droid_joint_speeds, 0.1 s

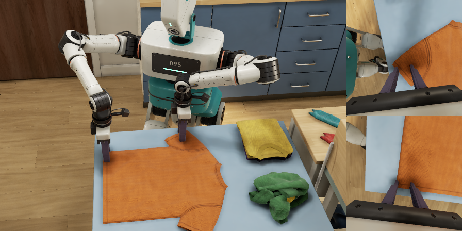R joints 120 27 -124 86 -61 74 -66, 515 -167 834, 1 0 -100, 92 39 1, 40. L joints 124 27 -112 123 114 -71 19, 324 80 834, 0 0 -100, 92 38 0, 40. Torso joints 206. Base. Camera 1548 369 2037, -73 -19 -66, -27 96 2

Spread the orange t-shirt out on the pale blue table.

[-0.02, -0.02, 0.01, -0.04, 0.00, 0.01, -0.01, 0.72, 0.02, 0.00, 0.02, 0.00, 0.03, -0.02, -0.01, 0.72, 0.001, 0.000, 0.000, 0.00]
